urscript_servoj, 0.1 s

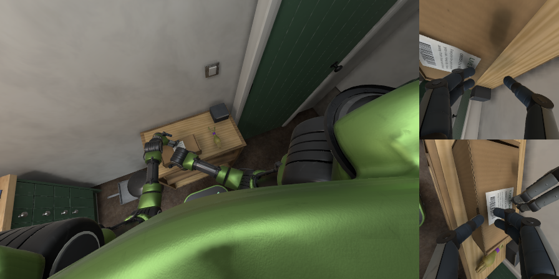R joints -48 -3 90 1 -88 43, 405 52 134, 61 5 -79, 78 6 62, 16, tips 0 -17 146, 12 15 146, -12 16 147. L joints -9 -3 82 0 -31 -132, 539 79 125, 21 -52 -83, 90 43 -3, 50, tips 0 34 145, 12 -33 147, -12 -33 147. Torso joints 845. Base. Camera 87 -19 1027, 38 -13 -92, -33 -95 0
servoj([-0.8314, -0.0485, 1.5643, 0.0237, -1.5388, 0.7486]) # right
rq_move(223) # right
set_thumb([0.000, -0.017, 0.146]) # right
set_index([0.012, 0.015, 0.146]) # right
set_middle([-0.012, 0.016, 0.147]) # right
servoj([-0.1643, -0.0457, 1.4372, -0.0027, -0.5344, -2.3069]) # left
rq_move(154) # left
set_thumb([0.000, 0.034, 0.145]) # left
set_index([0.012, -0.033, 0.147]) # left
set_middle([-0.012, -0.033, 0.147]) # left
set_torso([0.845])
set_base([0.000, 0.000, 0.0000])

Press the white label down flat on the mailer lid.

servoj([-0.8656, -0.1658, 1.7391, 0.0242, -1.5948, 0.7846]) # right
rq_move(168) # right
set_thumb([0.000, -0.031, 0.146]) # right
set_index([0.012, 0.030, 0.147]) # right
set_middle([-0.012, 0.030, 0.147]) # right
servoj([-0.1799, -0.0995, 1.5138, -0.0322, -0.5469, -2.2750]) # left
rq_move(155) # left
set_index([0.012, -0.031, 0.147]) # left
set_middle([-0.012, -0.033, 0.146]) # left
set_base([0.000, 0.000, 0.0003])
